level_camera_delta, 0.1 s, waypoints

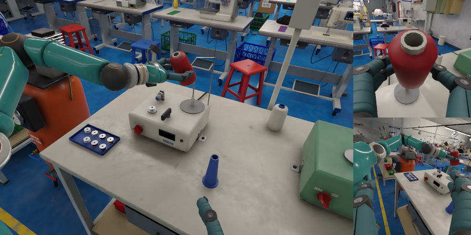R -14 293 112, -53 7 85, 82 -19 53, 126, tips 0 -75 146, 12 74 147, -12 74 147. L 27 313 654, 79 17 59, 60 1 -80, 52, tips 0 35 145, 12 -33 146, -12 -35 147. Camera 1419, 1 62 79, 100 -2 0

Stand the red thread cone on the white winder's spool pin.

R500500500 L512494529502499498486t500476493i500518495m500521495
